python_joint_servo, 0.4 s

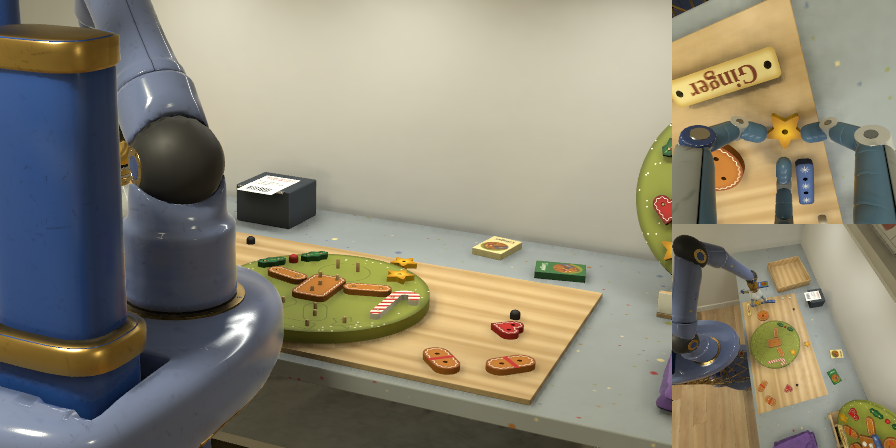R joints -54 46 -10 102 13 33 -6, 384 341 23, 0 0 -100, 74 67 0, 41, tips 0 -28 132, 24 14 132, -24 14 132. Torso joints 540. Base. Camera -1008 -715 650, 86 41 -30, 43 -90 2
arm.servo_j([-0.943, 0.808, -0.174, 1.776, 0.232, 0.581, -0.107])
arm.gripper.move(0.041)
arm.move_thumb(0.000, -0.028, 0.132)
arm.move_index(0.024, 0.014, 0.132)
arm.move_middle(-0.024, 0.014, 0.132)
torso.move(0.540)
base.move(0.000, 0.000, 0.000)

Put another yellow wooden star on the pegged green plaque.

arm.servo_j([-0.936, 0.840, -0.163, 1.774, 0.237, 0.548, -0.110])
arm.move_index(0.025, 0.014, 0.132)
arm.move_middle(-0.025, 0.014, 0.132)
